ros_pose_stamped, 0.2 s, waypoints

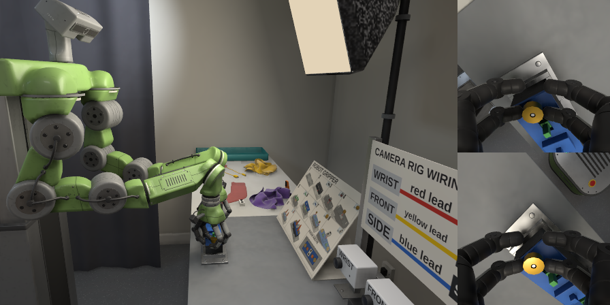R 471 -79 55, 0 -1 -100, -70 71 -1, 19, tips 19 -18 131, 18 17 130, -18 19 131, -18 -19 132. L 496 93 54, 0 0 -100, 83 -56 0, 19, tips 18 18 130, 18 -17 130, -18 -19 132, -18 19 131. Base. Camera 406 -982 604, 13 96 -25, 99 -13 2
right_pose: {position: {x: 0.4707, y: -0.0789, z: 0.0549}, orientation: {x: -0.379, y: 0.925, z: -0.003, w: 0.001}}
right_gripper: {position: 0.0192}
right_thumb: {thumb_x: 0.0187, thumb_y: -0.0179, thumb_z: 0.1305}
right_index: {index_x: 0.0184, index_y: 0.0173, index_z: 0.1301}
right_middle: {middle_x: -0.0184, middle_y: 0.0186, middle_z: 0.1313}
right_ring: {ring_x: -0.0184, ring_y: -0.0192, ring_z: 0.1315}
left_pose: {position: {x: 0.4961, y: 0.0933, z: 0.0545}, orientation: {x: -0.882, y: -0.471, z: 0.002, w: 0.001}}
left_gripper: {position: 0.0189}
left_thumb: {thumb_x: 0.0184, thumb_y: 0.0175, thumb_z: 0.1304}
left_index: {index_x: 0.0184, index_y: -0.0173, index_z: 0.1305}
left_middle: {middle_x: -0.0184, middle_y: -0.0192, middle_z: 0.1316}
left_ring: {ring_x: -0.0184, ring_y: 0.0186, ring_z: 0.1315}
base: {forward: 0.0000, left: 0.0000, turn_left: 0.000}

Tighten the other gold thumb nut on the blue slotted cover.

right_pose: {position: {x: 0.4767, y: -0.0831, z: 0.0541}, orientation: {x: -0.566, y: 0.825, z: 0.000, w: 0.001}}
right_gripper: {position: 0.0284}
right_thumb: {thumb_x: 0.0187, thumb_y: -0.0224, thumb_z: 0.1303}
right_index: {index_x: 0.0184, index_y: 0.0225, index_z: 0.1305}
right_middle: {middle_x: -0.0184, middle_y: 0.0237, middle_z: 0.1303}
right_ring: {ring_x: -0.0184, ring_y: -0.0240, ring_z: 0.1307}
left_pose: {position: {x: 0.4896, y: 0.0965, z: 0.0539}, orientation: {x: -0.763, y: -0.646, z: 0.003, w: 0.001}}
left_gripper: {position: 0.0291}
left_thumb: {thumb_x: 0.0184, thumb_y: 0.0224, thumb_z: 0.1311}
left_index: {index_x: 0.0184, index_y: -0.0226, index_z: 0.1309}
left_middle: {middle_x: -0.0184, middle_y: -0.0238, middle_z: 0.1312}
left_ring: {ring_x: -0.0184, ring_y: 0.0229, ring_z: 0.1312}
base: {forward: 0.0000, left: 0.0001, turn_left: 0.000}
